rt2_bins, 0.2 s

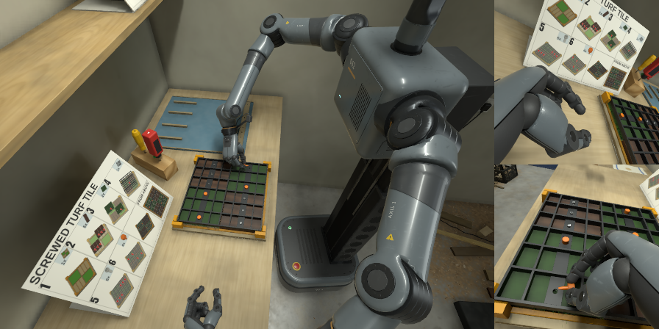R 435 -103 922, -43 10 -90, 39 92 -8, 0, tips 16 36 123, 24 57 124, 6 45 63, -14 43 56. L 543 404 1009, -16 -90 -41, -98 10 18, 11, tips 17 -27 123, 25 -65 125, 6 -44 75, -13 -40 67. Base. Camera 448 561 1726, -3 -63 -77, -100 5 0

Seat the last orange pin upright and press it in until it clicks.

0 128 128 137 128 128 128 255 128 128 128 128 128 128 128 128 128 128 128 128 128 128 128 128 128 128 226 128 128 128 128 128 128 128 128 128 128 128 128 128 128 128
